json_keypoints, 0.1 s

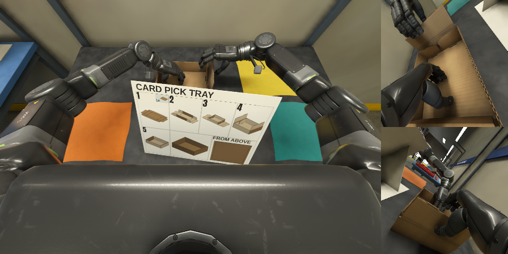R 521 -73 119, 3 57 -82, 3 82 57, 56, tips 14 6 125, 21 77 125, 4 76 125, -13 76 121, -27 79 109. L 528 84 17, 1 0 -100, -23 97 -1, 50, tips 15 -14 124, 21 -80 126, 4 -80 125, -12 -80 122, -28 -82 109. Base. Head 0 66. Camera 57 0 574, 39 0 -92, 0 -100 0
{"right": {"points": [517.8, -141.3, 217.4, 519.8, -104.4, 97.2, 521.8, -42.1, 140.1], "thumb": [14.3, 5.8, 124.6], "index": [20.9, 76.6, 125.2], "middle": [4.1, 76.3, 125.3], "ring": [-12.5, 76.5, 121.1], "little": [-27.2, 78.8, 109.2]}, "left": {"points": [527.0, 85.0, 137.4, 519.6, 118.7, 17.2, 535.6, 50.1, 17.6], "thumb": [15.1, -14.3, 124.3], "index": [21.0, -79.6, 125.6], "middle": [3.9, -79.9, 125.4], "ring": [-12.1, -80.2, 121.9], "little": [-27.8, -82.4, 109.3]}, "base": [0.0, 0.0, 0.000], "head": [0.001, 1.152]}

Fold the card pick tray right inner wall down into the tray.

{"right": {"points": [519.6, -140.8, 215.9, 521.9, -99.7, 98.4, 523.6, -45.2, 136.2], "thumb": [15.3, 16.4, 124.1], "index": [20.9, 76.5, 125.1], "middle": [4.1, 76.5, 125.3], "ring": [-12.5, 76.7, 121.2], "little": [-27.3, 79.0, 109.2]}, "left": {"points": [525.8, 84.5, 123.7, 518.0, 118.6, 3.9, 533.5, 51.9, 3.5], "thumb": [14.1, -18.9, 124.2], "index": [20.3, -82.6, 125.9], "middle": [3.3, -81.6, 126.2], "ring": [-12.1, -80.0, 121.9], "little": [-27.3, -82.7, 109.0]}, "base": [0.1, -0.1, 0.000]}
